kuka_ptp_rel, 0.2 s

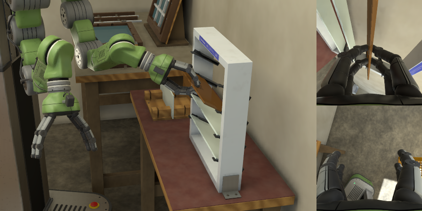R joints 56 -33 59 104 126 130 -145, 271 -532 943, 15 -42 -89, -79 -59 15, 126, tips 18 -74 147, 18 74 147, -18 74 147, -18 -74 147. L joints -54 24 8 86 109 82 33, 589 -207 1006, 91 -8 -40, 41 15 90, 0, tips 19 7 146, 18 -8 147, -18 -7 146, -18 7 146. Torso joints 694. Base. Camera 636 -1527 1557, -11 90 -43, 99 12 0

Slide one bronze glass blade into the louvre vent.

L: PTP_REL {A1 1.91, A2 0.76, A3 -0.93, A4 -1.81, A5 1.89, A6 -3.27, A7 1.50}
